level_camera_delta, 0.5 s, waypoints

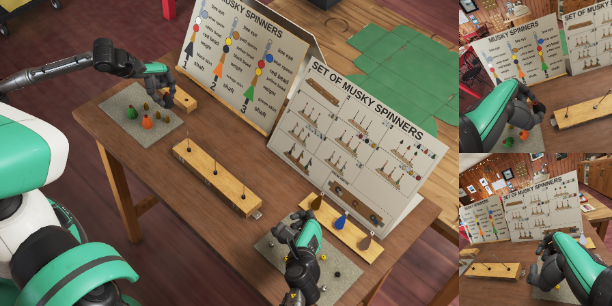R 134 1026 581, -47 58 67, 81 -1 58, 11, tips 18 28 106, 18 65 107, 6 43 74, -10 40 66, -22 39 60. L -164 994 935, 27 94 -23, -64 -1 -77, 11, tips 16 -30 124, 15 -66 125, 7 -45 63, -10 -43 56, -22 -42 51. Base. Camera 1181, 0 80 60, 100 -1 0

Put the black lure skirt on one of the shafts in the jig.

R500500500500500500499t500500500i500499500m500500500r500500501l501500501 L536499462500504499489t501492498i501508498m500501500r500501500l500500500 B500500500
